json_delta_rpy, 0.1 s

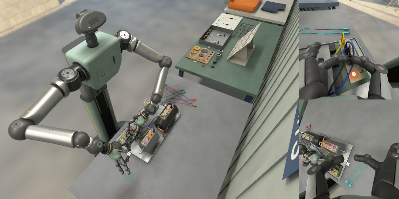R 520 -323 249, 41 49 -77, 42 -85 -32, 22, tips 0 -21 129, 23 101 131, 0 19 130, -23 103 129. L 339 -127 56, -30 -82 -48, -94 35 -2, 4, tips 0 13 129, 23 -77 145, 0 -9 131, -23 -77 145. Base. Camera 905 -640 1247, -38 54 -75, 84 55 -4

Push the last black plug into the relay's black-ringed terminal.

{"left": {"grip": 0.00, "thumb": {"thumb_x": 0.0, "thumb_y": -2.0, "thumb_z": -3.0}, "middle": {"middle_x": 0.0, "middle_y": 2.0, "middle_z": -4.1}}}
